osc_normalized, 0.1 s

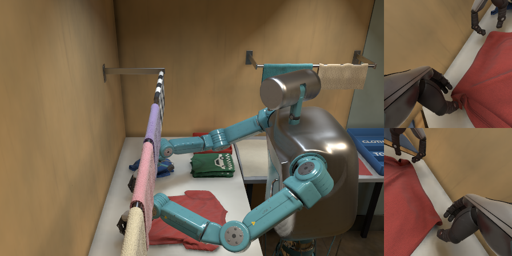R 690 -115 47, 9 4 -99, 90 42 10, 32, tips 15 23 125, 21 70 125, 4 71 125. L 689 147 48, 10 -4 -99, -91 39 -10, 32, tips 15 -24 124, 21 -71 126, 4 -71 125. Base. Camera 467 1136 986, 0 -89 -45, -100 0 0

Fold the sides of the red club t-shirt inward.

[-0.002, -0.003, 0.020, -0.006, 0.011, -0.001, 0.32, 0.000, 0.000, 0.000, 0.000, 0.000, 0.000, 0.000, 0.000, 0.000, 0.000, 0.001, 0.020, 0.006, 0.012, 0.000, 0.33, 0.000, 0.000, 0.000, 0.000, 0.000, 0.000, 0.000, 0.000, 0.000, 0.000, 0.000, 0.000]
